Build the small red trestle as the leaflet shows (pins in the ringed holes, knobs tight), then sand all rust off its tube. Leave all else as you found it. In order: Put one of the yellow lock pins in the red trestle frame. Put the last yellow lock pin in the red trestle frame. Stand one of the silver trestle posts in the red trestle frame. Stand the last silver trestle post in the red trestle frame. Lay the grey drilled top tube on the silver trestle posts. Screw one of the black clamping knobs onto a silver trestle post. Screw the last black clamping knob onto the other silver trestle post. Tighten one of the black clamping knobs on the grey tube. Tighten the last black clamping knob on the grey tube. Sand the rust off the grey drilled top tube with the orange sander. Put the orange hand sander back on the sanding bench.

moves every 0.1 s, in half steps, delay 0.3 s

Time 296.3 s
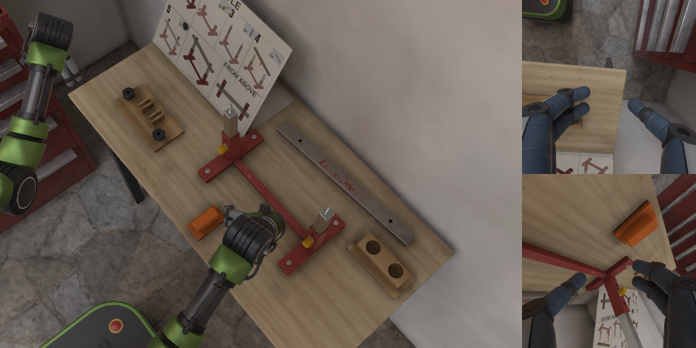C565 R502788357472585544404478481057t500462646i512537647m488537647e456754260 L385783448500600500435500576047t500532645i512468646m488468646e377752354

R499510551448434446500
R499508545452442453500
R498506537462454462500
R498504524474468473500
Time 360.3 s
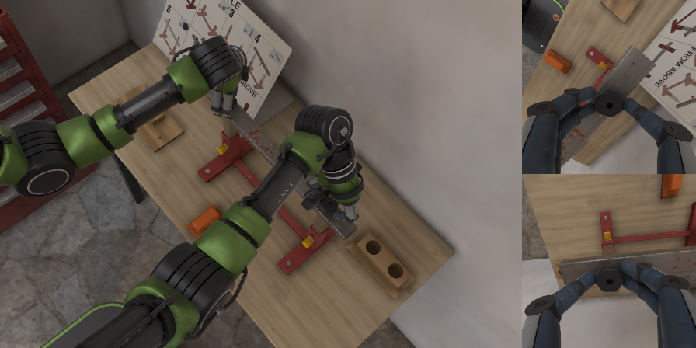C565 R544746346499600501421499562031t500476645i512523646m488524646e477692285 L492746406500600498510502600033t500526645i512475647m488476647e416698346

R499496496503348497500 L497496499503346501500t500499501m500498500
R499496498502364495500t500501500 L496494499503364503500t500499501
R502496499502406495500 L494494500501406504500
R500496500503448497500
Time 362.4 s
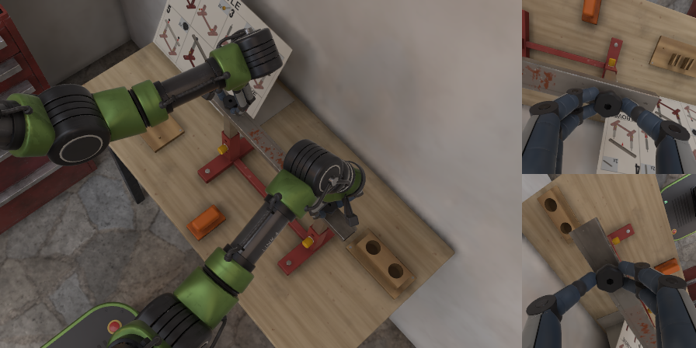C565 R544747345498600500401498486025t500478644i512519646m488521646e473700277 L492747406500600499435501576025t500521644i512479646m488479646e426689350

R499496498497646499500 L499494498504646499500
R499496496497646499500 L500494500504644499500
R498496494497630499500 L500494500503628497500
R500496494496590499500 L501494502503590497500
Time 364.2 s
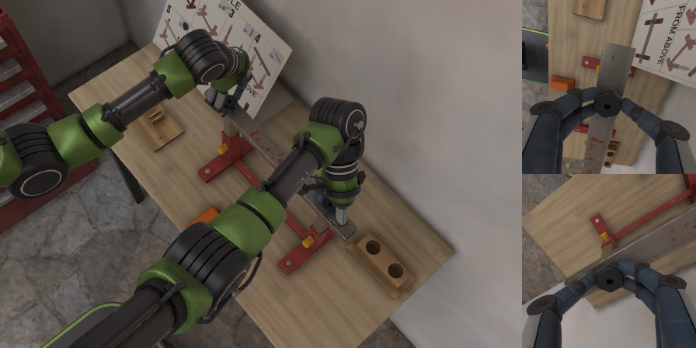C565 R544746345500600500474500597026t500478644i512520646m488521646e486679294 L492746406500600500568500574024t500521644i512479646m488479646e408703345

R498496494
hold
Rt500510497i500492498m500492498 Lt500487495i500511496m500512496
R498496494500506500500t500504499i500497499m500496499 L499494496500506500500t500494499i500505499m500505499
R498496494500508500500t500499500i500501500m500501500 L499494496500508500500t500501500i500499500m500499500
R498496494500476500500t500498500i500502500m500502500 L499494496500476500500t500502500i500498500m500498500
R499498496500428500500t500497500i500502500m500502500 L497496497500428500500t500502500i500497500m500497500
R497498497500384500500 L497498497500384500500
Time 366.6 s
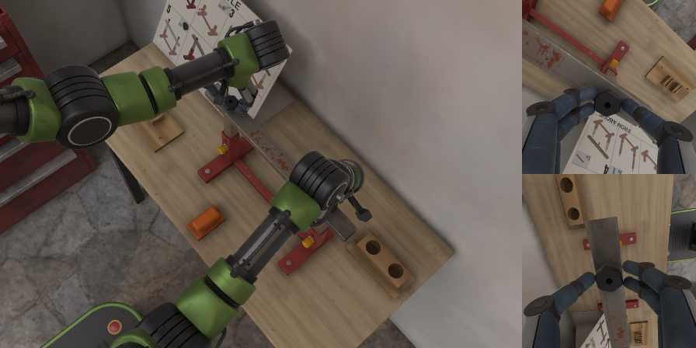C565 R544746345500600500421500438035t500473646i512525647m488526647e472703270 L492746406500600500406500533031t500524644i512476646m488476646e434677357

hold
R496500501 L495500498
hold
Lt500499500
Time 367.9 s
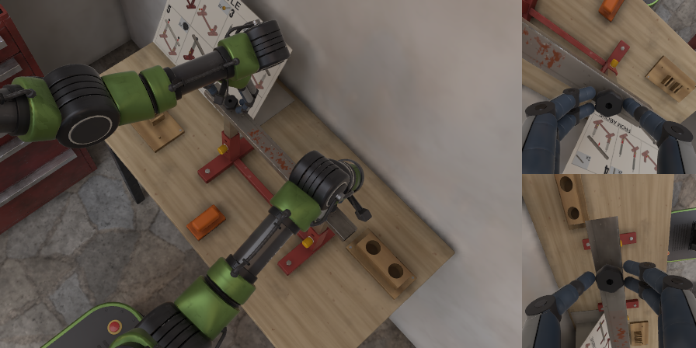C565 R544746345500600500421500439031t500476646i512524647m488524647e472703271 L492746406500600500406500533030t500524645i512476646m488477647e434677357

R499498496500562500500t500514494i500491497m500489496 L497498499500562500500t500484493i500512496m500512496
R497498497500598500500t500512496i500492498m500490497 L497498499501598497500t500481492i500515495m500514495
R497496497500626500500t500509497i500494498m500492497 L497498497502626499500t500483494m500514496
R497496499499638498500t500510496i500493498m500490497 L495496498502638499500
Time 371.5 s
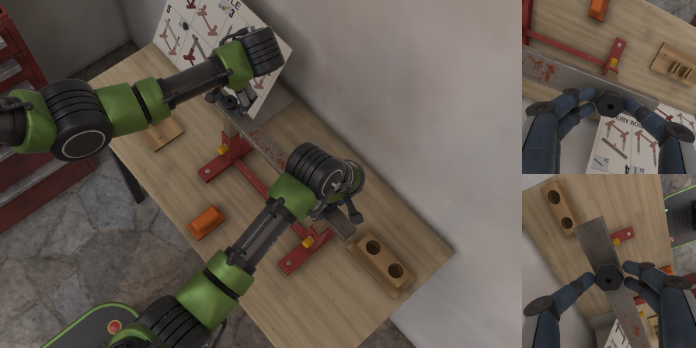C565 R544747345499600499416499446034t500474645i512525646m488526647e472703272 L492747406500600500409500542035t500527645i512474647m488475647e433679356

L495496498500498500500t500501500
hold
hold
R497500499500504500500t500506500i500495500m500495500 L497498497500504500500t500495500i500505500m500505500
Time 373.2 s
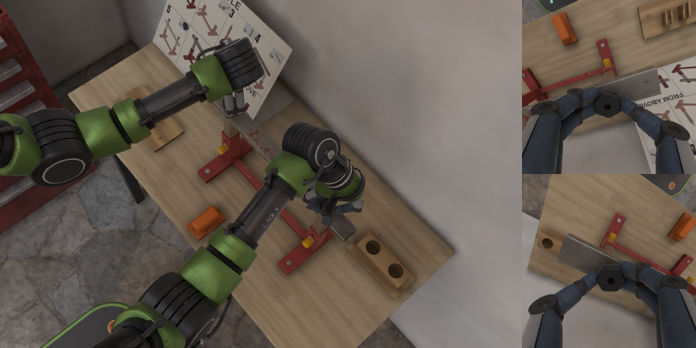C565 R544747345499600501411498545024t500479644i512521646m488521646e476694283 L492747406500600498491502600024t500521644i512480646m488480646e418697347

R498494494496604499500 L500496500503602497500
hold
hold
hold
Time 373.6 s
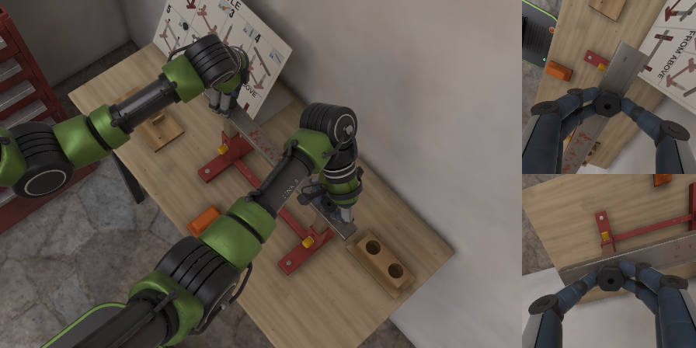C565 R544747346500600501463499593024t500479644i512521646m488521646e484682293 L492747406499600499559501581024t500521644i512480646m488480646e409702345

hold
hold
R497496497500508500500t500512496i500491497m500490497 L497496497500508500500t500488496i500509497m500509497
R497496497500504500500t500504499i500497499m500496499 L497496497500506500500t500496499i500503499m500503499
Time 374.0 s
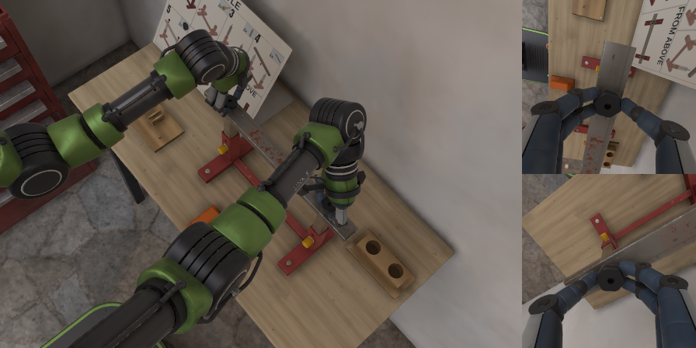C565 R544747345500600500474500597024t500479644i512521646m488521646e486679294 L492747406500600500567500574024t500521645i512480646m488480646e408703345

R497496499500468500500t500499500i500501500m500501500 L497496497500468500500t500501500i500499500m500499500
R499498498500418500500t500498500i500502500m500502500 L497498497500418500500t500502500i500498500m500498500
R497498497500378500500t500498500i500503500m500503500 L497498497500378500500t500503500i500497500m500497500
R498498494499358498500 L497498499502358499500
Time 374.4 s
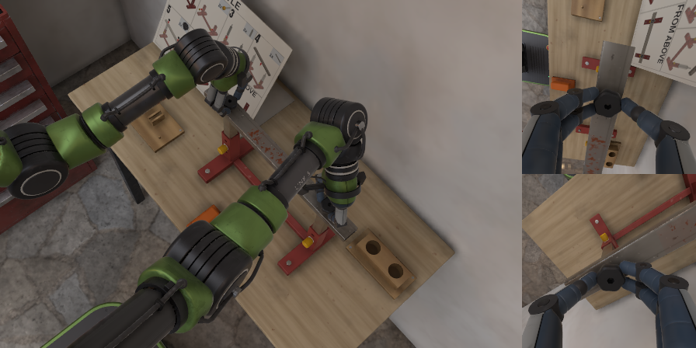C565 R544747345500600500473500596027t500478645i512522646m488522646e486679294 L492747406500600500567500574027t500523645i512479646m488479646e408703345

R498498494501350497500 L500496500504350501500
R499498496501348497500 L500496500504348501500
R499498496501348497500 L500496500503346501500
R499496496501348496500 L500496500503346501500t500499499
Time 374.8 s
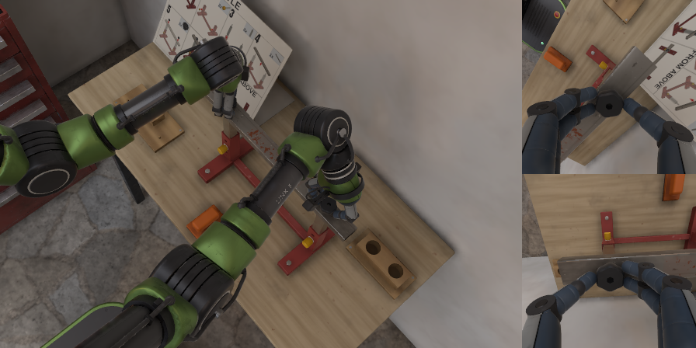C565 R544747345499600500419499559031t500476645i512525646m488525646e478691286 L492747406500600498506502600033t500526645i512476646m488476646e415699346

R499496496501348496500 L498496501503346501500
R499496498501354496500 L496494499501354504500
R502496499503392497500t500500499 L493494498501392504500
R502496499503436497500 L493494498501436504500
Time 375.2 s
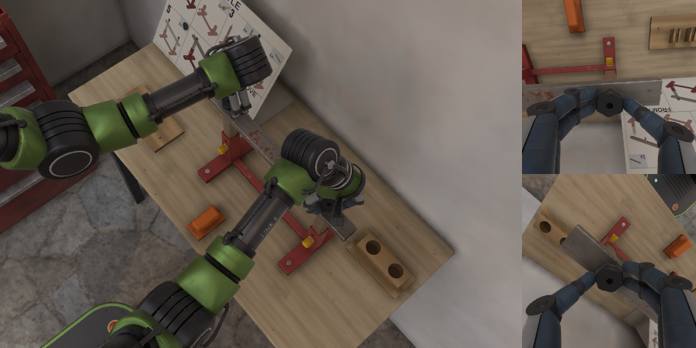C565 R544747345498600499402498481032t500475645i512525646m488525646e473701275 L492747406501600499432501573033t500526645i512476646m488476646e427687351

L493496498t500499500
hold
Lt500500501i500499500m500499500
Rt500499501 Lt500501501
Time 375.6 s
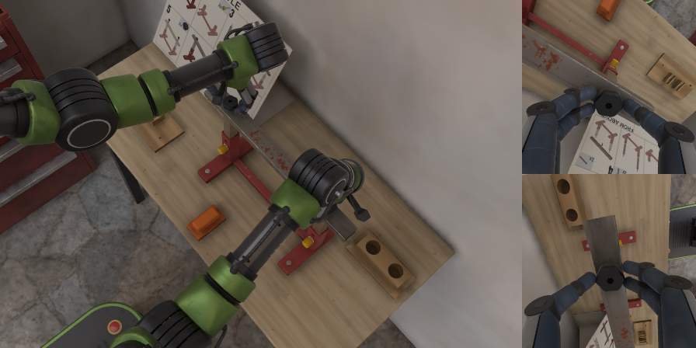C565 R544746346500600500421500439032t500475644i512525646m488525646e472703271 L492747406500600500406500534032t500525644i512476646m488476646e434677357

Rt500501501i500497500m500496500 Lt500498501i500503500m500503500
R497500499500504500500t500503501i500496500 L497498499500504500500t500496500i500504500m500504500
R497500497500506500500m500495500 L497498499499506498500t500496500i500504500m500504500
R497498497500508500500t500499500i500496500m500501500 L497498499499508498500t500499500i500499500m500499500
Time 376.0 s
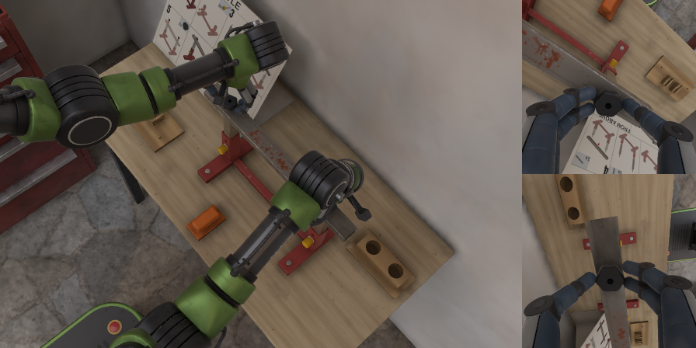C565 R544746345500600500421500438032t500475645i512524646m488524646e472703271 L492746406499600500406499533032t500525645i512476646m488475646e434677357

R497498497500516500500t500506498i500497499m500495498 L495498498500516500500t500493498i500505499m500505499
R497500499500550500500t500514495i500492497m500489496 L497498499500550500500t500486495i500510497m500510497
R497500499500588500500m500489497 L497498499500590500500t500482493i500515495m500514495
R497498499500620500500i500493498m500489497 L497498499500620500500
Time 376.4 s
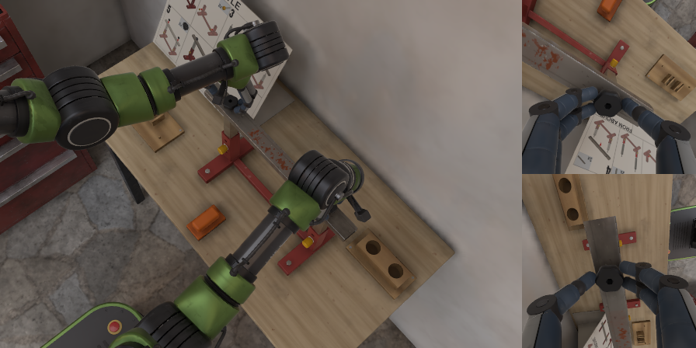C565 R544746345500600500419500442028t500476645i512520646m488522646e472703271 L492747406500600500407500537028t500523645i512477646m488477646e433678357

R497498499500636500500t500514496i500492498m500487497 L496496499502636499500t500482493i500515495m500514495
R497496499499644498500t500515495i500490497m500486496 L496496499502642499500m500514496
R499496498499646498500t500517494i500489497m500485495 L497496499502644499500
R499496498497646499500 L497496499502646499500
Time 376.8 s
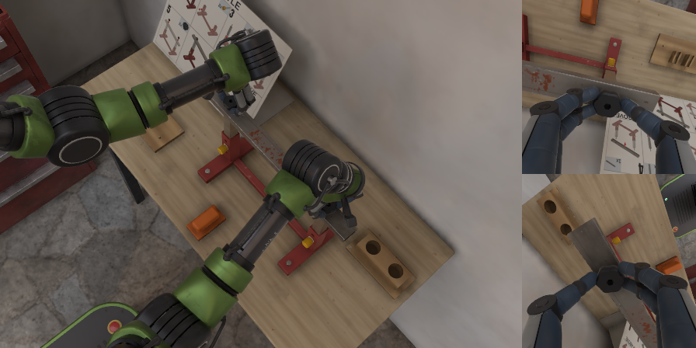C565 R544747345499600500401499489025t500478644i512519645m488522646e473701276 L492747406500600499438501578025t500521644i512479646m488479646e426688351

R499496498497646499500 L499496498502646499500
R499496498497646499500m500484495 L499496498503646497500
R499496496497640499500 L500496500503638497500
R500496494496604499500 L500496500503602497500
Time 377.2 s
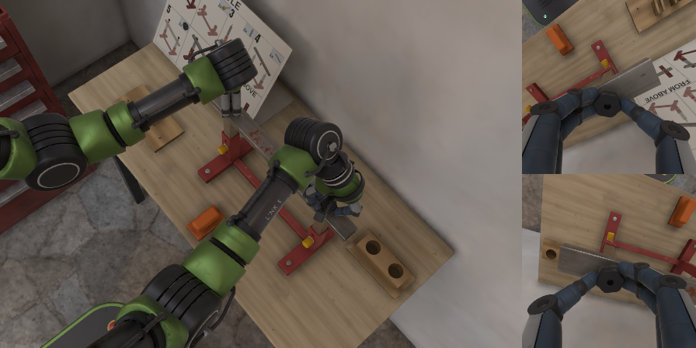C565 R544747345499600501421498561024t500479644i512519646m488522646e478692286 L492747406499600498510502599025t500521644i512479646m488479646e415699346

R500496494496562499500
hold
hold
hold
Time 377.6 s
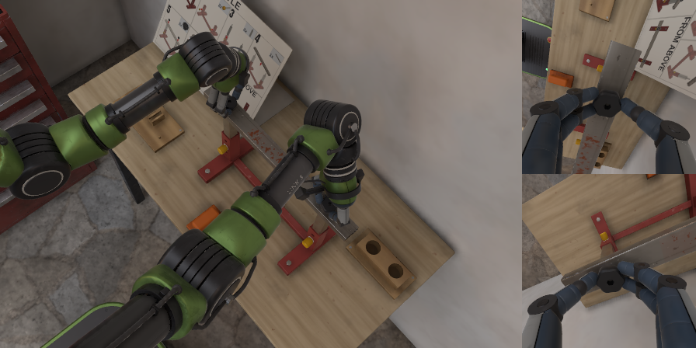C565 R544747345500600500470500595024t500479644i512519646m488522646e485680294 L492747406499600500565500576025t500521644i512479646m488479646e409703345

Rt500514495i500491497m500486495
Rt500511497i500494498m500489497
R497496497500504500500t500506498i500496499m500494498 L497496497500504500500t500490497i500508498m500508498
R497498497500510500500t500501500i500499500m500499500 L497496497500510500500t500499500i500501500m500501500
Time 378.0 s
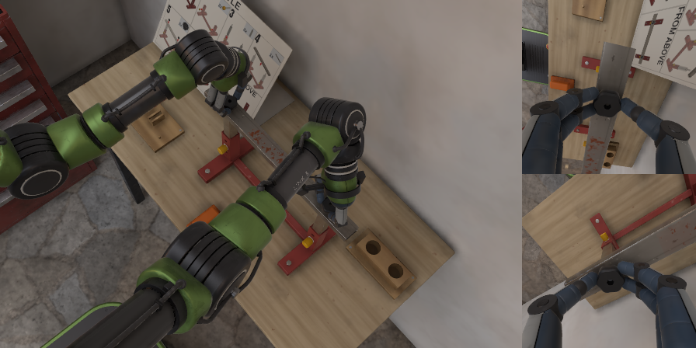C565 R544747345500600500474500597025t500478644i512519646m488522646e486679294 L492747406500600500567500574025t500521644i512479646m488479646e408703345

R497498497500492500500t500499500i500501500m500501500 L497496497500492500500t500501500i500499500m500499500
R499498496500448500500t500498500i500502500m500502500 L497498497500448500500t500502500i500497500m500497500
R499498496500400500500i500502500m500502500 L497498497500400500500t500502500
R499498496500368500500 L497498499500368500500
R499498496500354500500t500499500 L499498498502354499500
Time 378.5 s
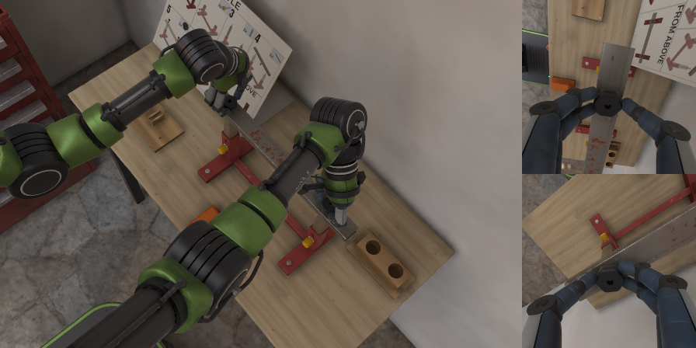C565 R544747345500600500470500595029t500476645i512521646m488524647e486680294 L492747406499600500564501577029t500524645i512478646m488477647e409703345

R499498496499350498500 L500496500504348501500t500500499
R497498497501348497500 L500496500504348501500
R499498496501346496500 L500496500504346501500
R499496496501346497500 L498496501503346501500
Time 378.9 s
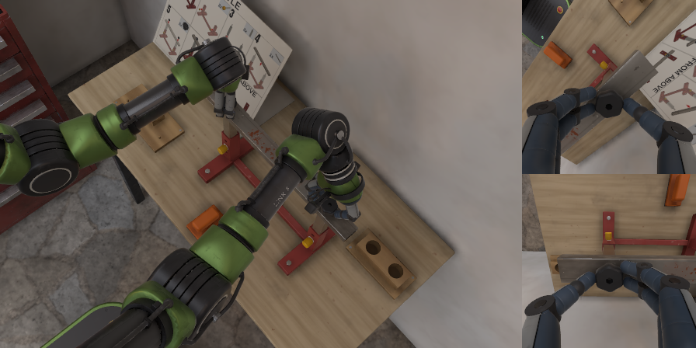C565 R544747346498600500415498552031t500475645i512522646m488525647e477693285 L492747406500600498498502600032t500526645i512476646m488476647e416698346

R499496496501346497500 L497496499503346501500t500499500
R501496497503368497500 L496494499501368504500
R502496499505410496500t500501499 L494494500501410504500t500498500
hold
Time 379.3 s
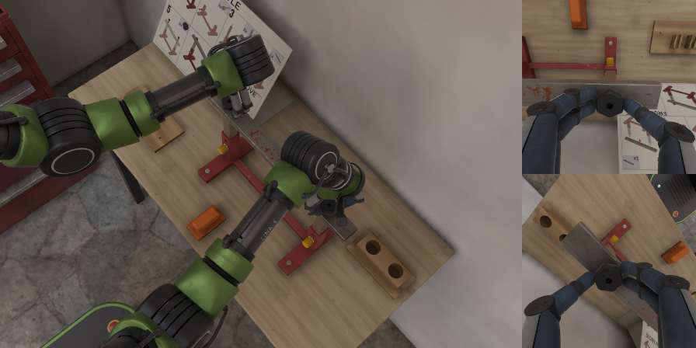C565 R544747345498600499404498473032t500474645i512522646m488525647e473701275 L492747406501600499426501567033t500526644i512476646m488476647e428686352

Rt500501500i500502500 Lt500499500
Rt500499501i500503500m500501500 L495496498
hold
Rt500498501
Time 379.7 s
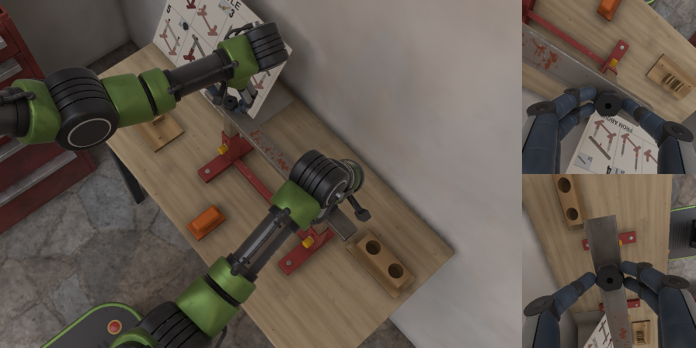C565 R544747345500600500421500439031t500475644i512523646m488525647e472703271 L492747406500600500406500534031t500524644i512476646m488476647e434677357

R497500499500502500500t500504501i500496501m500495500 Lt500497501i500505500m500505500
R497500499500504500500t500504500 L497498499500504500500
R497498499500508500500t500505500m500495500 L497498499500508500500t500500501
R497498499500510500500t500503499i500498499m500498499 L497498497500510500500t500495498i500503499m500503499
R497498497498528501500t500509497i500494498m500494498 L497498497500528500500t500487495i500508497m500508497
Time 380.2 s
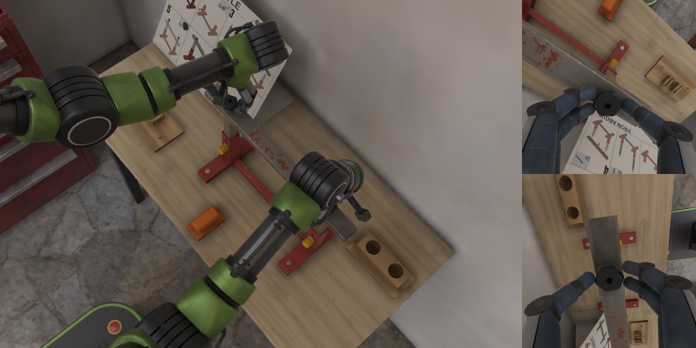C565 R544747345500600501421500439031t500475646i512523647m488524647e472703271 L492747406500600500406500533029t500524645i512477647m488477647e434677357

R497498497498566501500t500515494i500490496m500489496 L497498499499566498500t500482493i500512496m500512496
R497498497498602501500t500512496i500492497m500491497 L497498499499602498500i500513496m500512496
R497496499499628498500t500512496i500491497m500490497 L496498499500628500500t500482493i500514495m500514495
R497496499499640498500t500514495i500489496m500488496 L496496499502640499500
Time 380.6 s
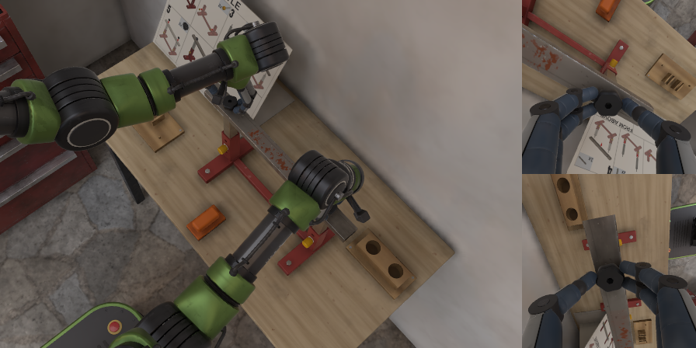C565 R544747345500600500416500446026t500478645i512521646m488522646e472703272 L492747406500600500409500541026t500522645i512479646m488479646e432680355

R499496498499644496500t500517494i500487496m500486496 L496496499503644501500t500483494
R499496498499646496500 L497496499504644499500
R499496498499646496500 L497496499504644499500
R499496498497646499500 L497496499502644499500
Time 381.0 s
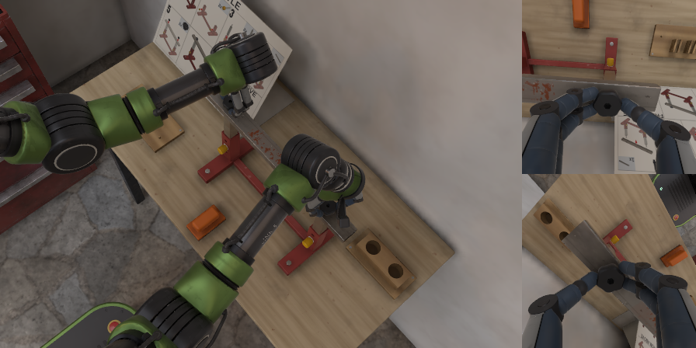C565 R544747345498600500400498507024t500479645i512520646m488521646e474698279 L492747406500600499453501588025t500521644i512479646m488480646e422693349

R499496498497646499500 L497496499502644499500
R499494496497626499500 L500496500503626497500
R498494494496586499500 L500496500503586497500
hold
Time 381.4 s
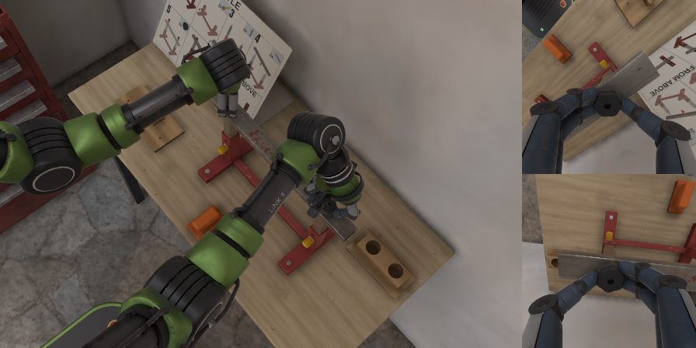C565 R544747345500600501433499574024t500479645i512520646m488521646e481687289 L492747406499600499527502596025t500521644i512479646m488480646e412701345

R497496492498520501500
Rt500511497i500491497m500490497
R498496494t500510497
Ri500492498m500491497
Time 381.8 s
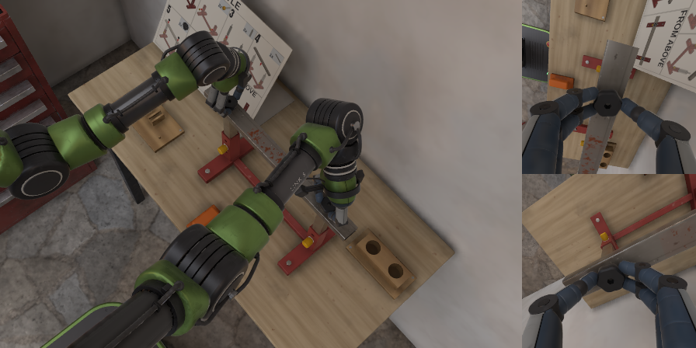C565 R544747346500600500472500596024t500479645i512520646m488521646e486679294 L492747406499600500567500574025t500521644i512479646m488480646e408703345

hold
hold
hold
R499494496 L497494497
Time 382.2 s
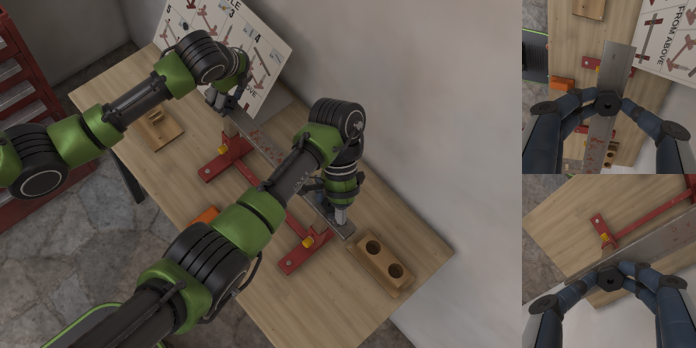C565 R544747345500600500475500597025t500479645i512521646m488521646e486679294 L492747406500600500568500574025t500521644i512479646m488480646e408703345

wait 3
R496494495500506500500t500506499i500496499m500495499 L499494496500506500500t500490497i500508498m500508498
R496494495500504500500t500501500i500499500m500499500 L499494498500504500500t500499500i500501500m500501500
R497496497500466500500t500499500i500501500m500501500 L497496497500468500500t500501500i500499500m500499500
R499496496502420499500t500498500i500503500m500503500 L497496497500420500500t500502500i500498500m500497500
R497498497500378500500t500497500i500503500m500503500 L497498497500380500500i500498500
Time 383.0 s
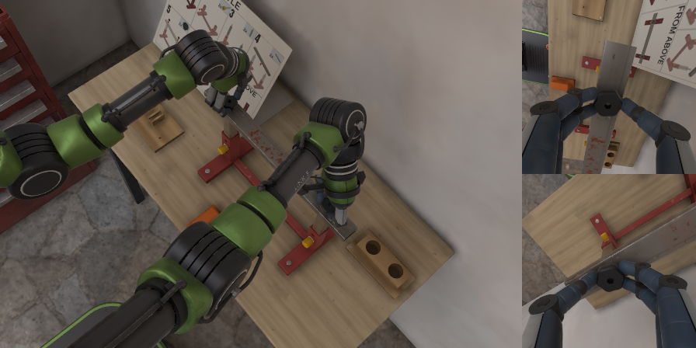C565 R544747345500600500476500597026t500478645i512521647m488522647e486679294 L492747406500600500569500573026t500522645i512479646m488479646e408703345

R498498494500358500500 L497498499502358499500
R499498496499350498500 L500496500502350499500
R499498496499348498500i500501500 L500496500504346501500t500500499
R499498496501346497500t500499500i500501500 L500496500503346501500
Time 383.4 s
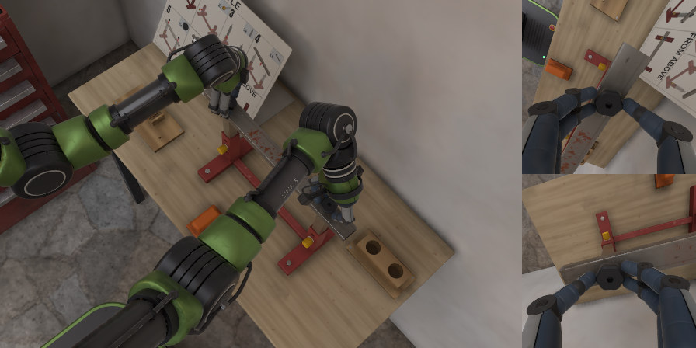C565 R544747345499600501432499574032t500475646i512524647m488525647e480689288 L492747406500600498526502597031t500525645i512476647m488476646e413700345

R499498496501346497500 L500496500503346501500
R499498496501348497500 L497496499503346501500
R501496497502356495500 L496496499503354503500
R501496497502392495500 L493494498501392504500t500499500
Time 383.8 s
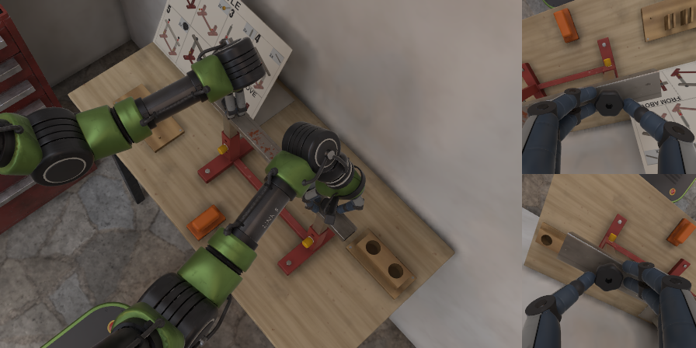C565 R544747345498600500400498501034t500474646i512525647m488525647e473699278 L492747406501600499448502585032t500526644i512476647m488476646e424691350

L494494500501436504500
hold
R497498499i500501500
Li500499500m500499500
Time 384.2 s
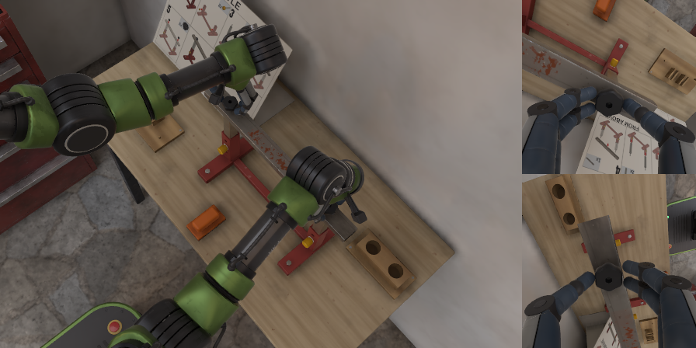C565 R544746345500600499419500442035t500473646i512525647m488525647e472703271 L492747406500600500407500537032t500525644i512476647m488476646e433678356

hold
Rm500501500 Lt500501501i500499500m500498500
Rt500505500i500494500m500495500 L497498497500502500500t500498501i500505500m500505500
R497498499500504500500 L497498497500504500500m500505500
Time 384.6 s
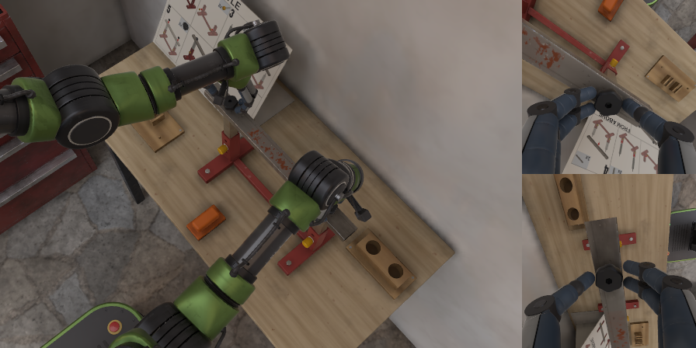C565 R544746345500600500421500438035t500473646i512526647m488525647e472703271 L492746406500600500406500533032t500525644i512476647m488476647e434677357

R497500499500508500500t500505500i500494500m500495500 L495498498500508500500t500497501i500505500m500505500
R497500499500510500500t500503499i500498499m500498499 L495498498500510500500t500498500i500502500m500501500
R497500499500528500500t500509497i500495498m500494498 L495500498499528498500t500491497i500507498m500506498
R497500499501566502500t500511496i500493497m500492497 L497500499499566498500t500484494i500512496m500511496
R497498497501602502500i500494498 L497500499499602498500t500484494i500513495m500512496
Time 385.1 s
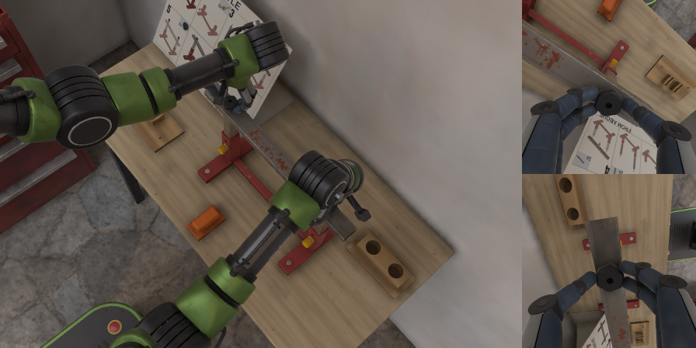C565 R544746345500600500420500440028t500477646i512521647m488522647e472703271 L492746406500600500406499535028t500524646i512479647m488479647e434678357

R497498497500628500500t500512496i500492498m500490497 L497498499500628500500t500484494i500514495m500513496
R497496499499640498500t500515495i500490497m500488497 L496498499503640501500
R499496498499644496500t500516494i500488496m500486496 L496496499503644501500
R500496500499646496500t500517494 L497496499502646499500
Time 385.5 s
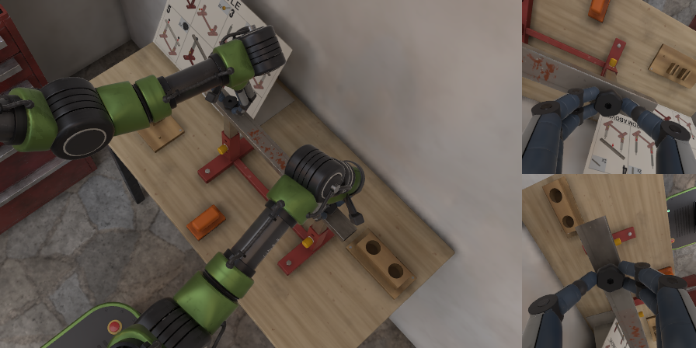C565 R544747345499600500405499470025t500478645i512520646m488522646e472701275 L492747406501600499424501564025t500522644i512480646m488480646e428687352

R499496498497646499500t500516494 L497496499502646499500
R499496498497646499500 L497498499503644497500
R499496498497646499500 L497498499503644497500
R499496496497626499500 L498496501503624497500
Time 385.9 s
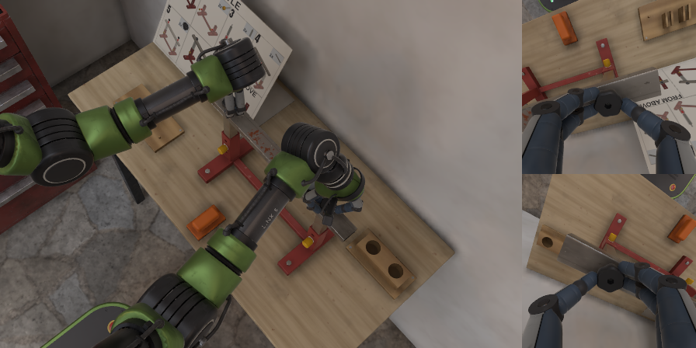C565 R544747345499600501410499543024t500479645i512520646m488521646e477693284 L492747406499600498489502599024t500522644i512480646m488480646e417697346

R498496494496586499500 L500496500503586497500
hold
R500496494498520501500
R498496494t500511497i500492498m500490497
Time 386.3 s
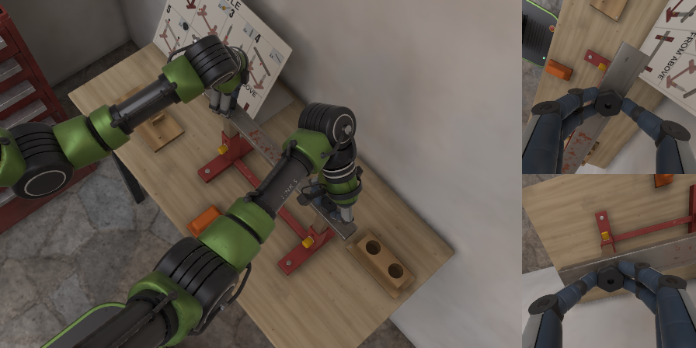C565 R544747346500600501461499592024t500479645i512520646m488521646e485681293 L492747406499600500557501582024t500522644i512480646m488480646e409703345

Rt500510497
hold
R499496496500502500500t500506499i500496499m500494499 L497496499500502500500t500491498i500508498m500507498
R499496496500508500500t500501500i500499500m500499500 L497496499500508500500t500499500i500501500m500501500
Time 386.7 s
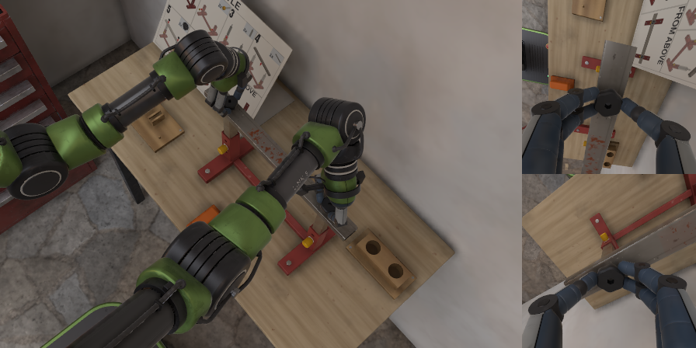C565 R544747345500600500474500597025t500478645i512520646m488522646e486679294 L492747406500600500568500574024t500522644i512480646m488480646e408703345

R499498496500492500500t500499500i500501500m500501500 L497498499500492500500t500501500i500499500m500499500
R499498498500448500500t500498500i500503500m500503500 L497498497500448500500t500502500i500497500m500497500
R497498499500402500500t500497500i500503500m500503500 L497500497500402500500t500502500i500497500m500497500
R497498497500368500500 L497498497500368500500
